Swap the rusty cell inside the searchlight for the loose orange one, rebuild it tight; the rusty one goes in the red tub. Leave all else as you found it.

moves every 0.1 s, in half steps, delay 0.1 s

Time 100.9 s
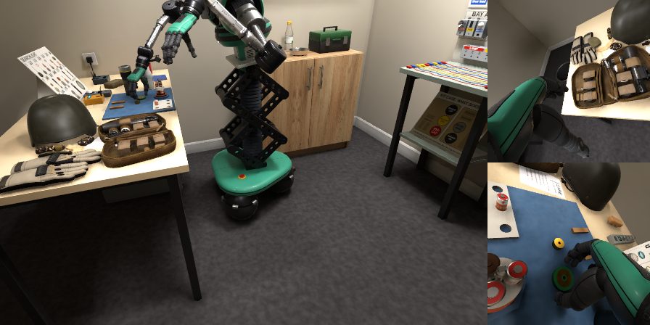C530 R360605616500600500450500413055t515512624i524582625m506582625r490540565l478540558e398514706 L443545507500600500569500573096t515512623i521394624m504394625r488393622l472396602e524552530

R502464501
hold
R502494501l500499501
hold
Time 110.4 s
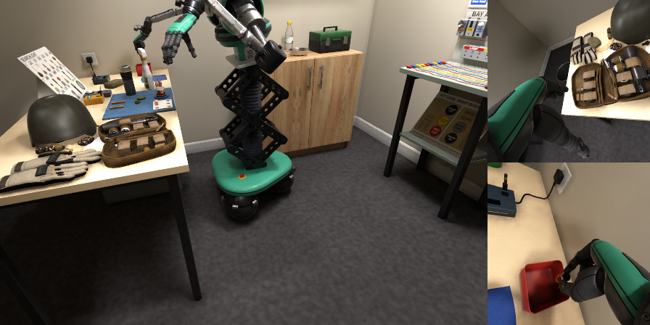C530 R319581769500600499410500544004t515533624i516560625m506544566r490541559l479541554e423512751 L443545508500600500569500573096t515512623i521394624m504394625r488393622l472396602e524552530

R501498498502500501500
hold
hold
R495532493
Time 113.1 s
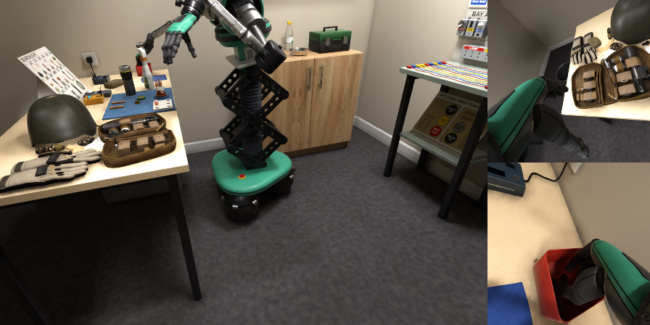C530 R318602766500600500410500544012t515527625i515567626m507542573r490540566l479540559e418520746 L443545507500600500568500573096t515512623i521394624m504394625r488393622l472396602e524552530

R501426498500498500500
R501408498500492500500e523464523
R500382500498484499500e526460522
R501356498498480499500e528460522
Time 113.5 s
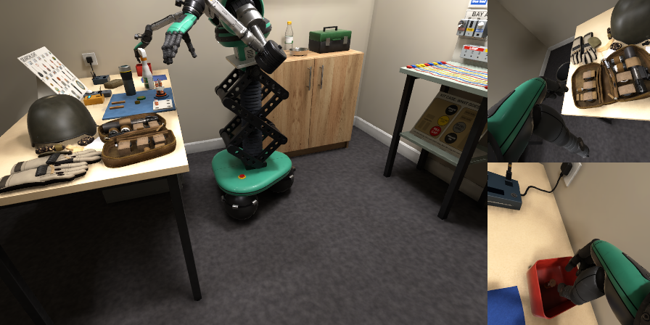C530 R317586766499600500409499541013t515527625i515567626m507543574r490540566l478539560e423513751 L443545507500600500568500573096t515512623i521394624m504394625r488393622l472396602e524552530

R504346495501478498500e522462517
R511348475500478500500t500497500i500502500
R523364443498476499500
R538396405498476499500
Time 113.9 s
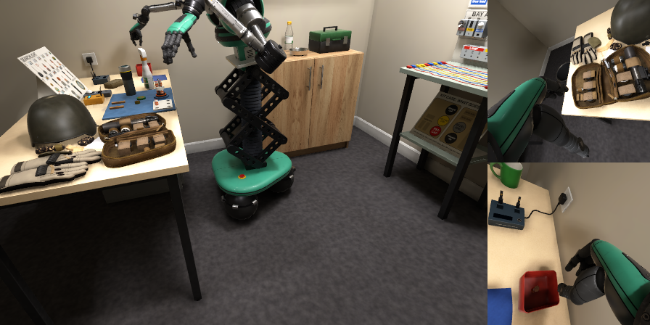C530 R319556763499600500404499527015t515525625i515568626m507543574r490540566l478539560e428506755 L443545507500600500569500573096t515512623i521394624m504394625r488393622l472396602e524552530

R549436375501476498500
R555472356501478498500
R557492350500478497500
R558498349497478497500
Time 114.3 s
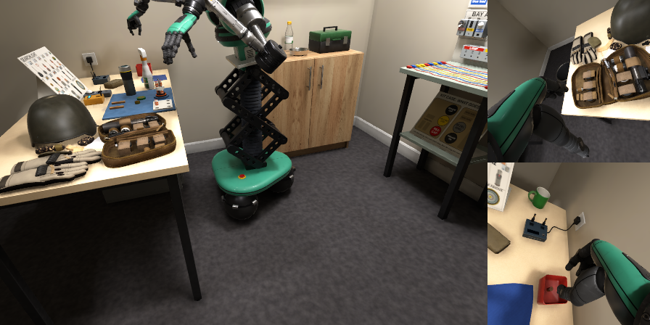C530 R328544739499600501401499512017t515524625i515569626m507543574r490540566l478539560e435507759 L443545507500600500568500573096t515512623i521394624m504394625r488393622l472396602e524552530

R558502349498478499500e501494498
R560502347498478499500e494486492
R560502347498476499500e481480486
R560504347498476496500e469482478
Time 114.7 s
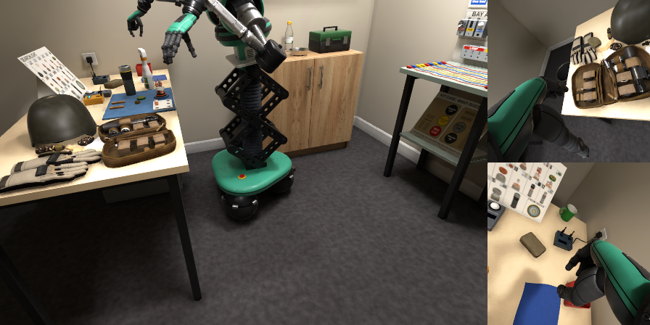C530 R340544709499600501400499497017t515524625i515569626m507543574r490540566l478539560e434505758 L443545508500600500569500573096t515512623i521394624m504394625r488393622l472396602e524552530

R558500346498476499500e463472470
R560502347498478499500e456466462
R560500350498478499500
R560500350498478499500
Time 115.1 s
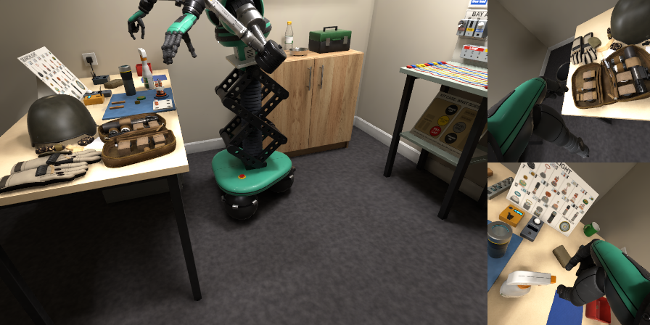C530 R352544678499600501402499481017t515524625i515569626m507543574r490540566l478539560e425499751 L443545508500600500568500573096t515512623i521394624m504394625r488393622l472396602e524552530

R558500349498478499500e443462431
R557502350498478499500e444456419
R559498352498478499500
R560498350498476499500
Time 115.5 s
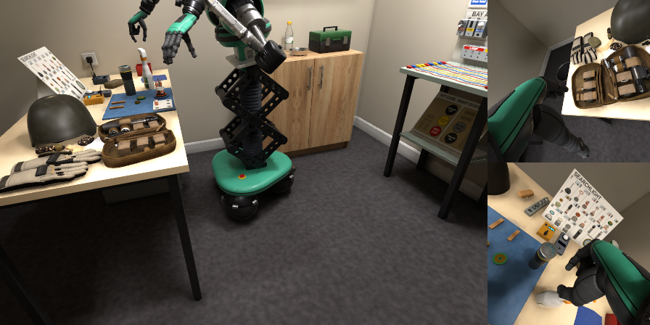C530 R363544648500600500406500466017t515524625i515569626m507543574r490540566l478539560e414491735 L443545507500600500568500573096t515512623i521394624m504394625r488393622l472396602e524552530

R560500350500476500500e453470392
R559500352499478502500e460476382
R559498352499478502500e471476381
R557508353498478499500e475494377
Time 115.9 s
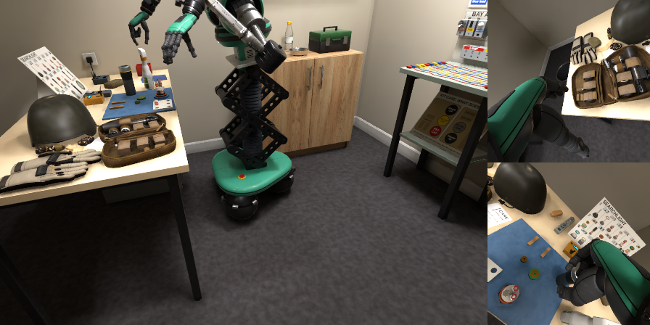C530 R375544618500600501412500452017t515524625i515569626m507543574r490540566l478539560e405486712 L443545507500600500568500573096t515512623i521394624m504394625r488393622l472396602e524552530

R556520355498478499500e483502374
R550552371497478500500e486524386
R540592397499478502500e490538403
R524628433499478502500e486560434 Le497502500
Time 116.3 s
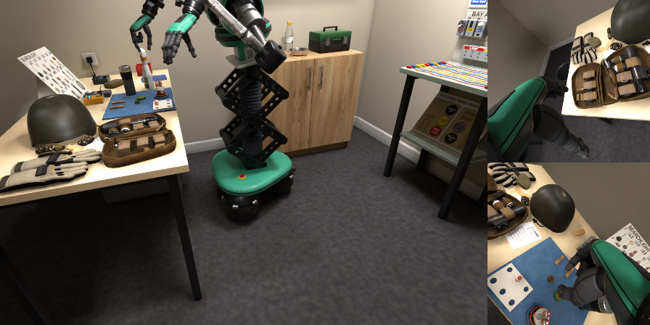C530 R386551591501600501421501439017t515524625i515569626m507543574r490540566l478539560e402489688 L443545507500600500568500573096t515512623i521394624m504394625r488393622l472396602e524552530

R509648468497478500500e484570464
R499652492497478500500e483578483
R497648503499478502500e487578491
R496622505499482502500e491568495
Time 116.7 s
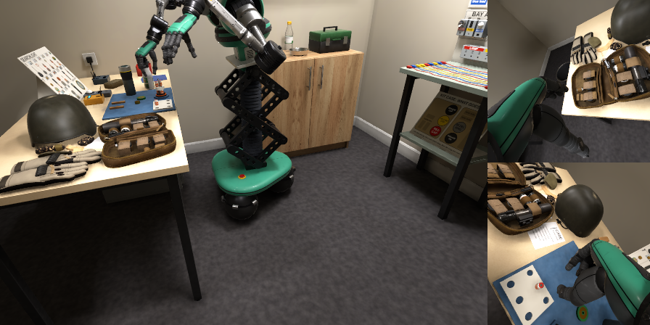C530 R388580584501600501431501427017t515524625i515569626m507543574r490540566l478539560e400504682 L443545507500600500568500573096t515512623i521394624m504394625r488393622l472396602e523552530

R496590505499488502500e494556500
R496554505e496544505
R497524503499498502500
hold
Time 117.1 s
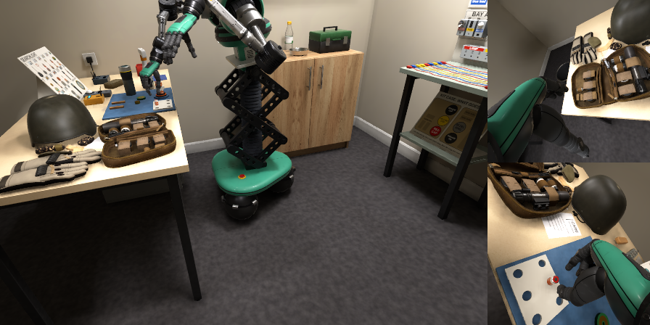C530 R388596584500600500437501422017t515524625i515569626m507543574r490540566l478539560e399513681 L443545507500600500568500573096t515512623i521394624m504394625r488393622l472396602e523552530

hold
hold
R503516500
R506534500
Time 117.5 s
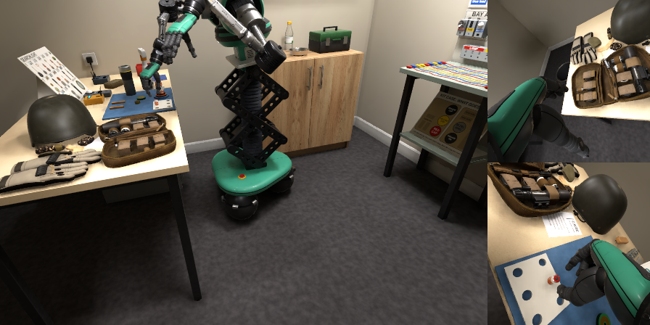C530 R388597584500600500437500422017t515524625i515569626m507543574r490540566l478539560e399513681 L443545507500600500569500573096t515512623i521394624m504394625r488393622l472396602e523552530

R506544500
R503538500
R500522500e500524500
R500508500
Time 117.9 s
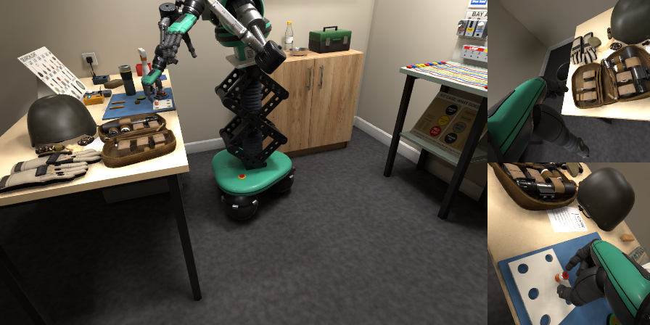C530 R389604584500600500437500422017t515524625i515569626m507543574r490540566l478539560e399519680 L443545507500600500569500573096t515512623i521394624m504394625r488393622l472396602e523552530

hold
Rt500504500i500496500
Rt500506500i500494500
Rt500506500i500493500
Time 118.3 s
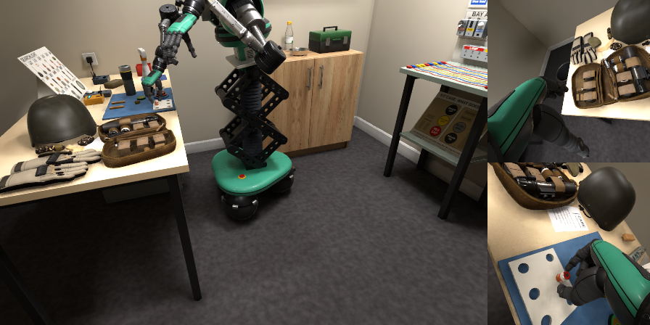C530 R389605584500600500437500422012t515527625i515565626m507543574r490540566l478539560e399520681 L443545507500600500568500573096t515512623i521394624m504394625r488393622l472396602e523552530

Rt500505500i501493500
Rt500505500i501493500
Rt500505500i501493500
Rt500503499i500495498
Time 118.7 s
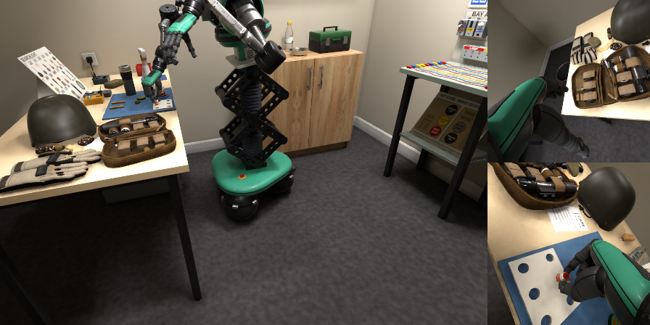C530 R389604584500600500437500422005t515532625i516560627m507543574r490540566l478539560e399520681 L443545507500600500569500573096t515512623i521394624m504394625r488393622l472396602e523552530

Rt500506498i501492497m500500498r500500497l501501498
Rm500500497
Ri501494498m500500497r500500497l501500497
Rt501506498m500500497r500500497l500500498
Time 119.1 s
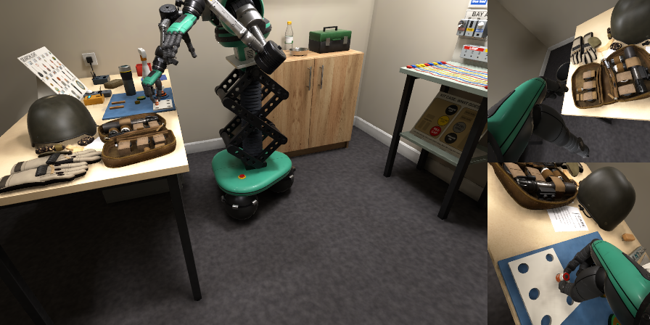C530 R389605584500600500437500422004t515532625i516559626m507543571r490540563l479539557e399520681 L443545507500600500568500573096t515512623i521394624m504394625r488393622l472396602e523552530

hold
Rm500500497r500501497l500501498
hold
R500482500
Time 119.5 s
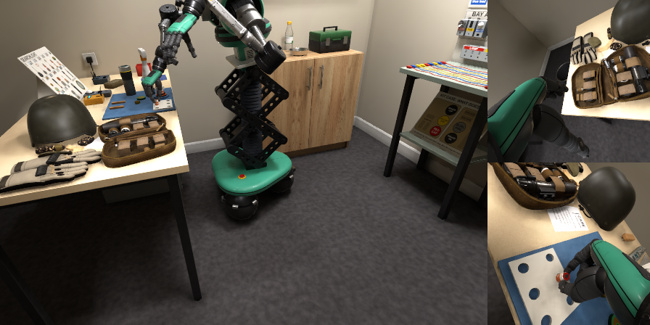C530 R389605584500600500437500422004t515532624i516559626m507544568r490541560l478540555e399520681 L443545507500600500568500573096t515512623i521394624m504394625r488393622l472396602e523552530

R500454500i501493498m500500498r500501499l500500499
R500420500
R502396501e498438517
R501390514e499432531
